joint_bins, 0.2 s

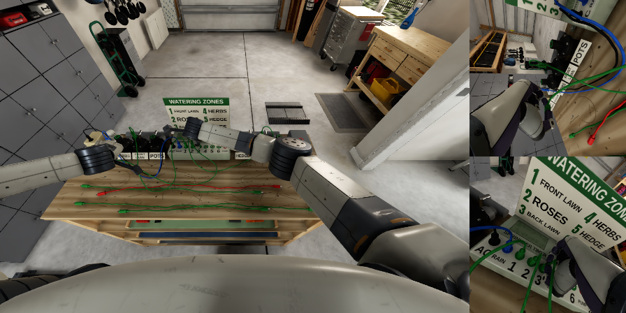R joints 66 -10 -84 56 30 -66 76, 624 173 956, 0 11 -99, 100 0 0, 0, tips 17 38 104, 19 57 106, 6 44 67, -10 40 60, -21 40 54. L joints 96 80 -123 121 20 -71 51, 473 482 1024, 0 64 -77, -100 0 0, 2, tips 17 -35 107, 18 -59 109, 7 -45 62, -10 -43 56, -22 -42 51. Torso joints 817. Base. Head 0 53. Camera 121 -1 1521, 60 0 -80, 0 -100 0

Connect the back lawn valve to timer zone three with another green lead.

130 131 130 136 129 122 129 0 128 127 129 128 129 129 128 128 128 128 128 128 128 128 127 128 129 128 130 127 127 128 0 128 128 128 128 128 128 128 128 128 128 128 128 128 128 128 128 128 128 128 128 128
